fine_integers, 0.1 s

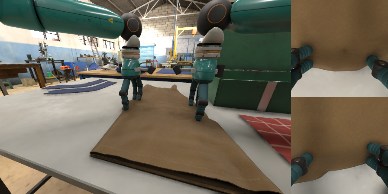R 480 -159 25, 1 0 -100, 95 -31 1, 79, tips 0 -49 146, 12 48 147, -12 48 147. L 548 50 24, 0 2 -100, -95 30 1, 80, tips 0 49 145, 12 -47 147, -12 -48 146. Base. Head 0 20. Camera 186 0 170, 94 0 -34, 0 -100 0
48039,-15929,2453,25397,18440,81,7929,0,-4860,14560,1152,4775,14658,-1152,4782,14697,54835,5049,2355,-18537,25239,234,7964,0,4907,14533,1151,-4735,14674,-1151,-4798,14644,0,0,0,4,3483

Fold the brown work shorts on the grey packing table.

48046,-15928,2163,25355,18410,191,7960,0,-4885,14558,1152,4814,14657,-1151,4728,14694,54778,5053,2129,-18503,25194,170,8028,0,4940,14532,1151,-4774,14673,-1151,-4832,14644,3,10,0,21,3492
